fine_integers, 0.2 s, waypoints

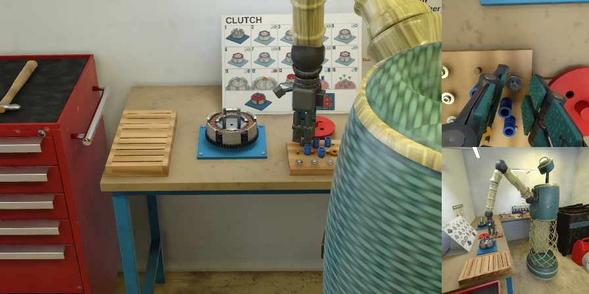R 385 -708 56, 0 1 -100, 1 -100 -1, 29. Base. Camera 103 688 895, 30 -80 -53, -94 -34 -3
38526,-70834,5600,-31339,-86,51,2900,0,0,0

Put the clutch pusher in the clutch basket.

38483,-70729,3748,-31347,-109,38,2900,0,2,0
